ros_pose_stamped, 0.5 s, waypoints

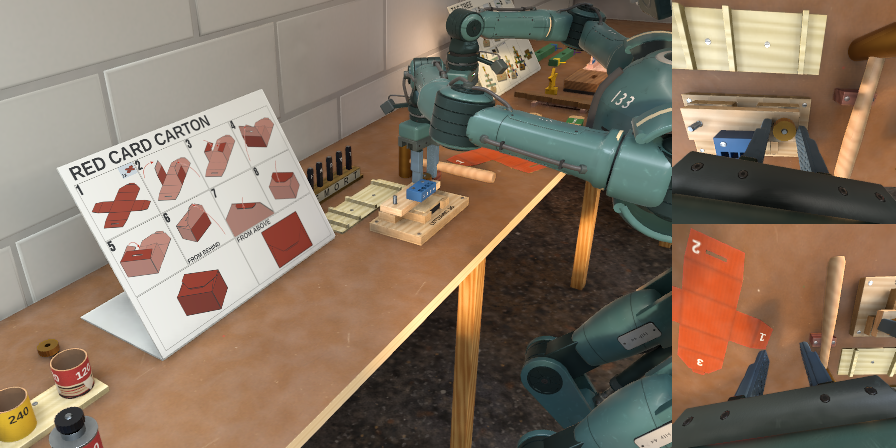R 409 -331 122, 0 -1 -100, 10 99 -1, 44. L 451 -146 67, 0 -1 -100, -48 -88 1, 35. Base. Camera 224 1084 613, 29 -84 -47, -95 -30 -4
right_pose: {position: {x: 0.4088, y: -0.3312, z: 0.1215}, orientation: {x: 0.052, y: 0.999, z: -0.005, w: 0.002}}
right_gripper: {position: 0.0437}
left_pose: {position: {x: 0.4506, y: -0.1458, z: 0.0672}, orientation: {x: 0.969, y: -0.247, z: 0.001, w: 0.006}}
left_gripper: {position: 0.0349}
base: {forward: 0.0000, left: 0.0000, turn_left: 0.000}

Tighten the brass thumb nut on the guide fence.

right_pose: {position: {x: 0.4089, y: -0.3312, z: 0.1216}, orientation: {x: 0.052, y: 0.999, z: -0.005, w: 0.002}}
left_pose: {position: {x: 0.4507, y: -0.1457, z: 0.0674}, orientation: {x: 0.796, y: -0.606, z: -0.002, w: 0.007}}
left_gripper: {position: 0.0199}
base: {forward: -0.0005, left: -0.0002, turn_left: 0.000}
